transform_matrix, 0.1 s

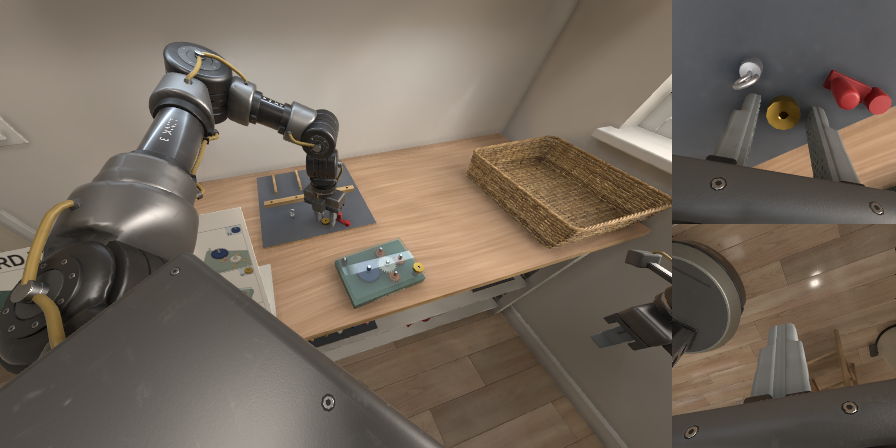R 463 -293 960, 1 0 -100, 69 -73 0, 0. L 494 332 864, -1 0 -100, 12 -99 0, 38. Base. Head 33 49. Camera 115 43 1390, 55 36 -75, 55 -83 0
right matrix: 0.727 0.686 0.005 0.463 0.686 -0.727 -0.001 -0.293 0.003 0.004 -1.000 0.960; gripper: 0.000
left matrix: 0.992 0.122 -0.006 0.494 0.122 -0.992 -0.003 0.332 -0.006 0.002 -1.000 0.864; gripper: 0.038
base: 0.000 0.000 0.000
head: 0.583 0.853

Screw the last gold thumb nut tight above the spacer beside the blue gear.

left matrix: 0.992 0.122 0.002 0.493 0.122 -0.992 0.002 0.333 0.002 -0.002 -1.000 0.864; gripper: 0.013
